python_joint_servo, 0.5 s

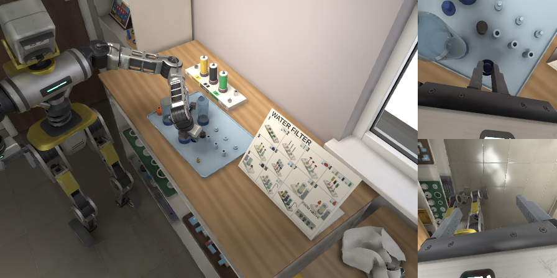R joints -12 112 32 132 -61 89 -129, 288 -283 298, 0 0 -100, 0 -100 0, 110. L joints 65 49 -71 92 -122 106 136, 466 336 102, -4 37 -93, 99 12 0, 17. Torso joints 452. Base. Camera 1129 -305 1111, -45 50 -74, 74 67 0
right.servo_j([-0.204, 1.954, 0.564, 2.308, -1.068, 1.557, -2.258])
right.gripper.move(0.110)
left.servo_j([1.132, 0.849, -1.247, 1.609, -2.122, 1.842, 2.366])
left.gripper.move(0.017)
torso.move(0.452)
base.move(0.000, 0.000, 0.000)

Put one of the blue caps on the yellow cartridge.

right.servo_j([-0.203, 1.954, 0.565, 2.308, -1.067, 1.558, -2.259])
left.servo_j([1.313, 1.135, -1.318, 1.840, -1.959, 1.874, 2.279])
left.gripper.move(0.009)
